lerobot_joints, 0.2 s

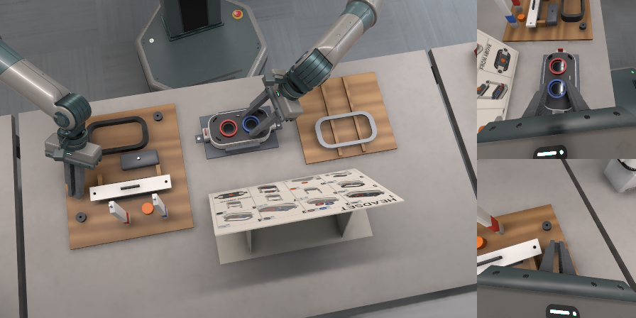R joints 61 67 -80 101 -141 68 84, 651 -546 24, 46 -34 -82, -60 -80 0, 11. L joints 61 22 -66 89 80 -71 147, 638 -39 63, 0 -55 -83, -100 0 0, 47. Torso joints 694. Camera 1052 -258 1218, -27 12 -95, 35 94 2
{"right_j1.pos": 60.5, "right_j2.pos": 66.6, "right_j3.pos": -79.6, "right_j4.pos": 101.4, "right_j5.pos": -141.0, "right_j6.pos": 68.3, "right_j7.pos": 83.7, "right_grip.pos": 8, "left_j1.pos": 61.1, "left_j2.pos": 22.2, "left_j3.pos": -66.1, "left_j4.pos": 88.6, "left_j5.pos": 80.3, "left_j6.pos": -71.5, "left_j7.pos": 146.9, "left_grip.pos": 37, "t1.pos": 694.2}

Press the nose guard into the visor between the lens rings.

{"right_j1.pos": 60.6, "right_j2.pos": 66.3, "right_j3.pos": -79.6, "right_j4.pos": 101.0, "right_j5.pos": -140.9, "right_j6.pos": 68.2, "right_j7.pos": 83.5, "right_grip.pos": 0, "left_j1.pos": 60.0, "left_j2.pos": 21.8, "left_j3.pos": -66.5, "left_j4.pos": 87.1, "left_j5.pos": 79.8, "left_j6.pos": -70.7, "left_j7.pos": 145.6, "left_grip.pos": 29, "t1.pos": 693.8}
